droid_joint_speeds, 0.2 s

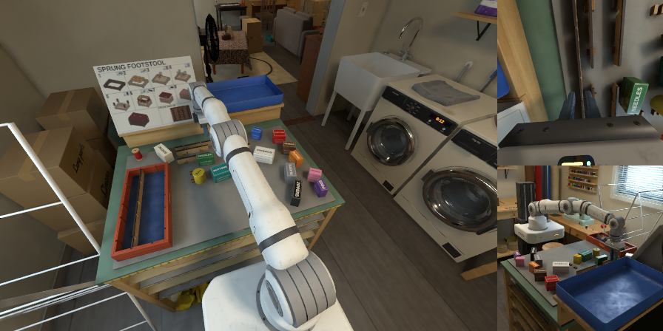R joints -7 71 28 0 79 96, 827 94 105, 5 0 -100, -100 -2 -5, 19. Torso joints 544. Base. Camera 0 126 715, 65 -20 -73, -30 -95 0

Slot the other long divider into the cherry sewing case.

[0.05, 0.15, 0.00, 0.12, -0.10, -0.02, 0.83, 0.000, 0.000, 0.000, 0.00]
